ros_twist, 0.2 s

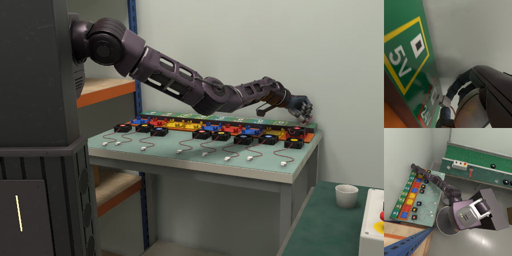R 414 -740 37, -24 -67 -70, 88 -46 13, 2, tips 14 28 90, 17 49 91, 5 38 53, -9 36 47, -18 35 43. Base. Camera -962 -442 379, 97 7 -25, 6 -100 -3

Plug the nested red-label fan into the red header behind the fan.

twist: {linear: {x: 0.002, y: -0.001, z: -0.007}, angular: {x: 0.00, y: 0.00, z: 0.00}}
gripper: {position: 0.000}
thumb: {thumb_x: 0.000, thumb_y: 0.000, thumb_z: 0.000}
index: {index_x: 0.000, index_y: 0.000, index_z: 0.000}
middle: {middle_x: 0.000, middle_y: 0.000, middle_z: 0.000}
ring: {ring_x: 0.000, ring_y: 0.000, ring_z: 0.000}
little: {little_x: 0.000, little_y: 0.000, little_z: 0.000}
cmd_vel: {linear: {x: 0.000, y: 0.000}, angular: {z: 0.00}}
